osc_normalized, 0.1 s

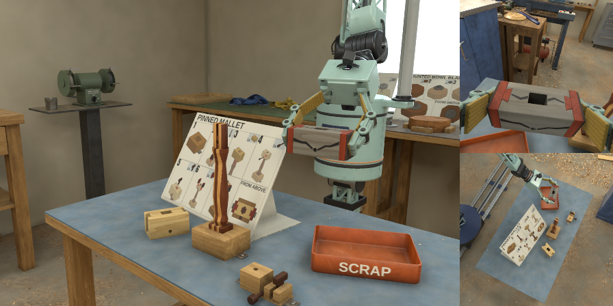R 919 390 274, 82 12 -57, 14 -99 0, 137. Base. Camera 1706 853 463, -72 -66 -23, -68 74 0

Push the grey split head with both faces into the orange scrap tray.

[-0.055, 0.091, -0.125, 0.005, 0.002, 0.024, -0.44, 0.000, 0.000, 0.000]
